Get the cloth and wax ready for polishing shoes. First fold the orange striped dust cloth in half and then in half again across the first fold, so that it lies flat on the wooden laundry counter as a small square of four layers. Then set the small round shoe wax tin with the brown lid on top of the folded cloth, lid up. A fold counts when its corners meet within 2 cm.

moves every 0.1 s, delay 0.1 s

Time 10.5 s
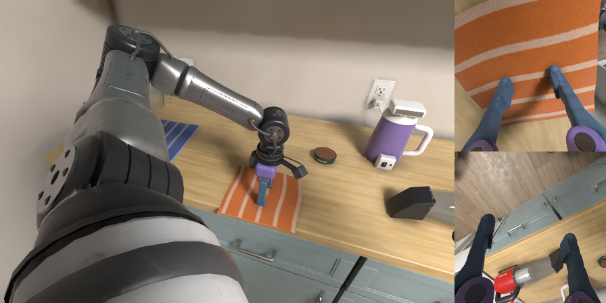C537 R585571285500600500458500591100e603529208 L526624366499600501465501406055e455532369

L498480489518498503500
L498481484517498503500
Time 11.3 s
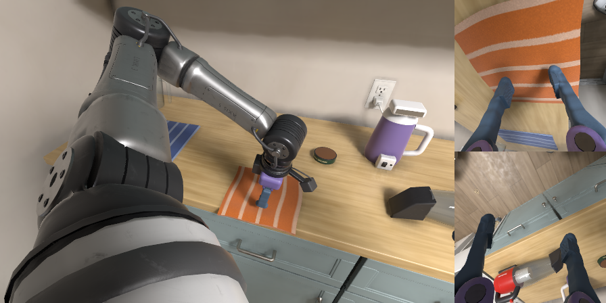C537 R585571285500600500458500591100e603529208 L525616360496596527467524409055e460526370

L498500502501499501500
L496499504
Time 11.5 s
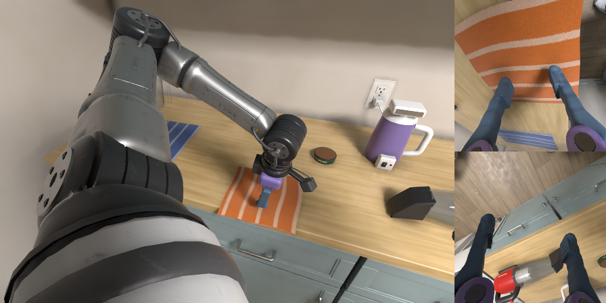C537 R585571285500600500458500591100e603529208 L525616360496596527467524409055e460526370

L494498506501498500500
L492497507502497500500e490501499
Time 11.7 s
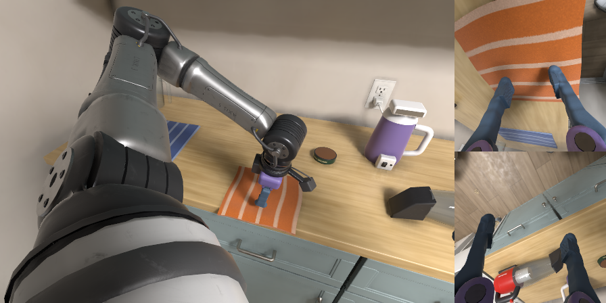C537 R585571285500600500458500591100e603529208 L524615361495596528468525409055e459527369

L490497507502497501500e494498498
L489497508502497501500e491500497
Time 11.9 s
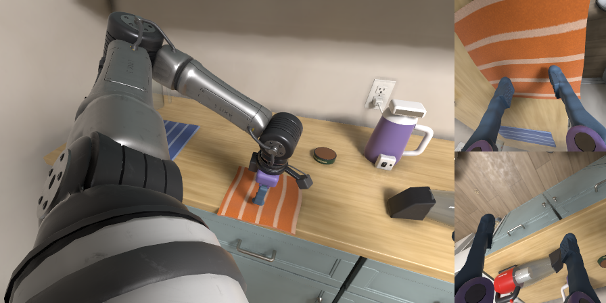C537 R585572285500600500458500591100e603529208 L523615362494596528470525408055e457528369

L488498508503496501500e488504497
L488498507503496501500e486506498
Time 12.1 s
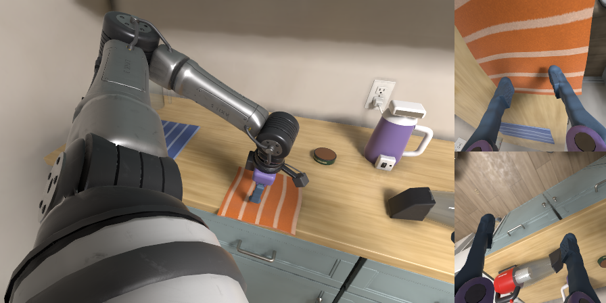C537 R585572285500600500458500591100e603530208 L521615364493595530471526408055e454528369

L488498506502496501500e488509497
L488499505501495501500e487509497
